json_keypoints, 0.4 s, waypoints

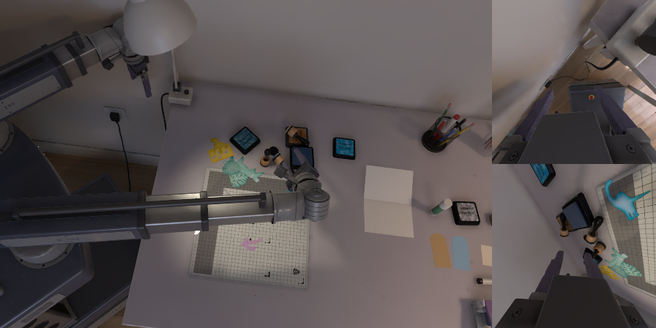R 686 -366 857, 43 67 -60, -79 -4 -61, 40. L 509 170 763, 0 0 -100, 0 -100 0, 80. Camera 214 -630 1850, 32 30 -90, 78 -63 7
{"right": {"points": [634.4, -446.4, 929.6, 709.7, -364.5, 875.5, 662.3, -367.1, 838.8]}, "left": {"points": [509.1, 169.9, 883.1, 509.1, 120.0, 763.1, 509.1, 220.0, 763.2]}}

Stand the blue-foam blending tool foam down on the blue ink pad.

{"right": {"points": [634.6, -447.3, 882.2, 710.1, -365.4, 828.4, 662.7, -367.9, 791.6]}, "left": {"points": [509.2, 169.5, 835.4, 509.2, 119.6, 715.4, 509.1, 219.6, 715.5]}}
